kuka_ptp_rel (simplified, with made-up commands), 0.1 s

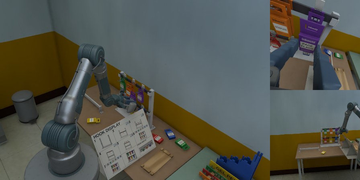R joints -11 46 119 -143 47 -11, 680 15 288, 81 -29 -51, -33 -94 1, 49. Torso joints 349. Base. Camera -431 -656 1240, 72 43 -55, 52 -86 1

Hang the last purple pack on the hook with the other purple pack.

GRIP(44.6)
